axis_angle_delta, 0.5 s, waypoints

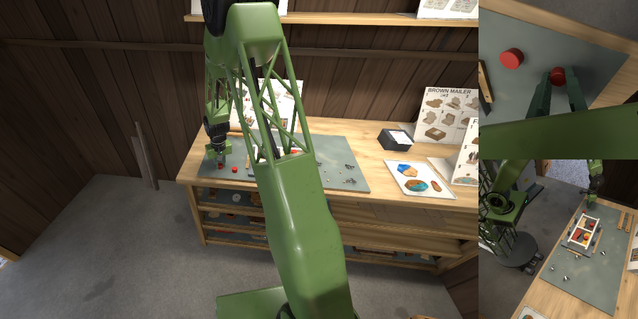R 710 167 867, 0 0 -100, -24 97 0, 24. Base. Camera 23 182 1534, 73 -11 -67, -15 -99 0

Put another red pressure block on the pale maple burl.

position: -1.2 -8.1 7.6; rotation: 0.01 0.03 -1.00 10.7; gripper: 0.0
base: 0.0 0.0 0.0
